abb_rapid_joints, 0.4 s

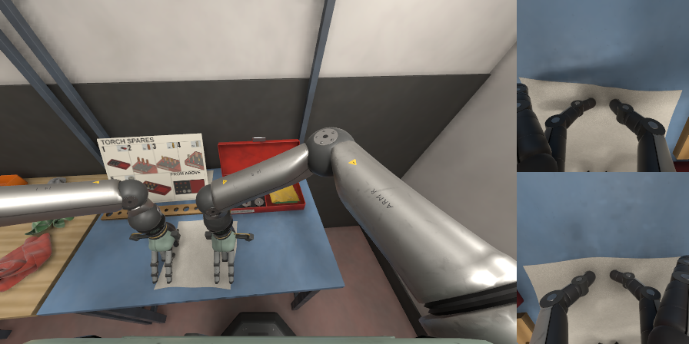R joints 91 -11 -115 93 -65 0 13, 381 112 18, 0 0 -100, -100 0 0, 20, tips 0 -20 145, 23 102 129, 0 18 146, -23 102 130. L joints 94 62 -122 123 -65 -14 -32, 382 312 18, 0 1 -100, 100 0 0, 19, tips 0 19 145, 23 -102 130, 0 -18 146, -23 -102 129. Torso joints 790. Base. Head 0 45. Camera 135 2 669, 71 0 -71, 0 -100 0
T_ROB_R: MoveAbsJ [91.3,-10.8,-115.1,93.1,-64.7,-0.4,13.4], vmax, fine, tool0;
T_ROB_R: g_MoveTo 20.4;
T_ROB_R: Set_thumb [0.0,-20.2,144.8];
T_ROB_R: Set_index [23.0,102.4,129.4];
T_ROB_R: Set_middle [0.0,17.9,145.9];
T_ROB_R: Set_ring [-23.0,102.3,129.5];
T_ROB_L: MoveAbsJ [94.1,62.1,-122.2,123.5,-65.1,-14.3,-32.1], vmax, fine, tool0;
T_ROB_L: g_MoveTo 19.3;
T_ROB_L: Set_thumb [0.0,18.9,144.5];
T_ROB_L: Set_index [23.0,-102.1,129.6];
T_ROB_L: Set_middle [0.0,-18.0,146.2];
T_ROB_L: Set_ring [-23.0,-102.4,128.9];
Set_torso [790.4];
Set_base [0.0,0.0,0.0];
Set_head [0.0,45.0];

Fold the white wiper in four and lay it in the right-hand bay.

T_ROB_R: MoveAbsJ [91.1,-10.9,-115.3,92.8,-64.6,-0.4,13.3], vmax, fine, tool0;
T_ROB_R: g_MoveTo 9.6;
T_ROB_R: Set_thumb [0.0,-13.6,144.8];
T_ROB_R: Set_index [23.0,102.8,129.2];
T_ROB_R: Set_middle [0.0,12.4,146.5];
T_ROB_R: Set_ring [-23.0,102.5,129.5];
T_ROB_L: MoveAbsJ [93.8,62.0,-122.3,123.2,-64.9,-14.2,-32.2], vmax, fine, tool0;
T_ROB_L: g_MoveTo 9.2;
T_ROB_L: Set_thumb [0.0,13.9,144.9];
T_ROB_L: Set_index [23.0,-103.0,129.5];
T_ROB_L: Set_middle [0.0,-12.0,147.0];
T_ROB_L: Set_ring [-23.0,-102.4,128.8];
Set_base [-0.1,0.0,0.0];
